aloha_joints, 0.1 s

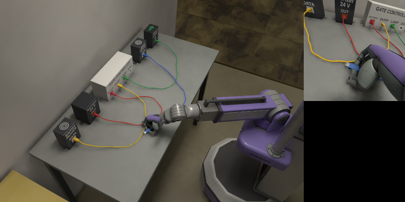R joints -43 101 68 -22 -65 73, 575 428 -1, 10 41 -91, 95 -31 -4, 0, tips 18 34 104, 19 58 103, 7 33 81, -8 30 73, -17 31 64. Torso joints 426. Base. Camera 172 1094 1156, 32 -57 -76, -87 -49 0
[-0.748, 1.756, 0.068, -0.384, -1.128, 1.270, 0.00, 0.018, 0.034, 0.104, 0.019, 0.058, 0.103, 0.007, 0.033, 0.081, -0.008, 0.030, 0.073, -0.017, 0.031, 0.064, 0.426, 0.000, 0.000, 0.000]

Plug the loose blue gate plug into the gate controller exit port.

[-0.749, 1.757, 0.068, -0.384, -1.129, 1.270, 0.00, 0.019, 0.051, 0.094, 0.023, 0.042, 0.092, 0.007, 0.032, 0.077, -0.008, 0.029, 0.069, -0.016, 0.031, 0.060, 0.426, 0.000, 0.000, 0.000]
